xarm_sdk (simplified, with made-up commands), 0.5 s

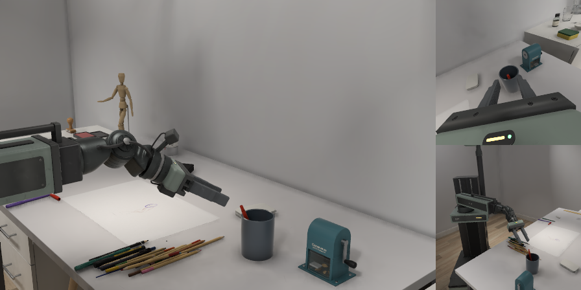R 628 485 162, 79 35 -50, 40 -92 -1, 45. Camera 733 -598 576, -9 96 -26, 100 10 0
arm.set_servo_cartesian([627.9, 485.3, 161.7, -179.4, -59.8, 22.9])
arm.set_gripper_position(345)

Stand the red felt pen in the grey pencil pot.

arm.set_servo_cartesian([623.0, 483.3, 161.8, -179.4, -59.8, 22.9])
